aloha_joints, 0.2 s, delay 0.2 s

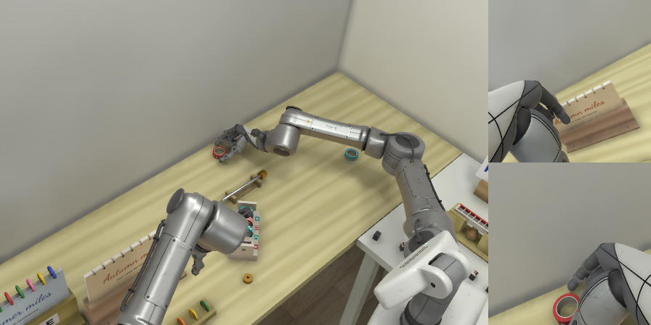R joints 49 70 -46 80 -124 34 -86, 791 -397 21, 54 55 -64, 70 -71 -2, 35, tips 13 15 134, 16 84 135, 7 47 80, -11 43 71. L joints 100 64 -55 111 -96 97 -112, 527 127 272, 0 0 -100, -100 0 0, 43, tips 12 -10 134, 16 -92 135, 6 -47 80, -11 -44 72. Torso joints 501. Base. Camera 68 688 1321, 35 -60 -72, -82 -56 7
[1.740, 1.113, -0.958, 1.938, -1.682, 1.701, -1.948, 0.42, 0.012, -0.010, 0.134, 0.016, -0.092, 0.135, 0.006, -0.047, 0.080, -0.011, -0.044, 0.072, 0.851, 1.228, -0.803, 1.394, -2.156, 0.600, -1.494, 0.33, 0.013, 0.015, 0.134, 0.016, 0.084, 0.135, 0.007, 0.047, 0.080, -0.011, 0.043, 0.071, 0.501, 0.000, 0.000, 0.000]

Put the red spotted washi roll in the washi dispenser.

[1.740, 1.113, -0.958, 1.937, -1.682, 1.701, -1.948, 0.42, 0.012, -0.011, 0.134, 0.016, -0.092, 0.135, 0.006, -0.047, 0.080, -0.011, -0.044, 0.072, 0.844, 1.223, -0.803, 1.393, -2.168, 0.594, -1.486, 0.17, 0.014, 0.028, 0.134, 0.016, 0.073, 0.135, 0.007, 0.047, 0.080, -0.011, 0.044, 0.071, 0.501, 0.000, 0.000, 0.000]
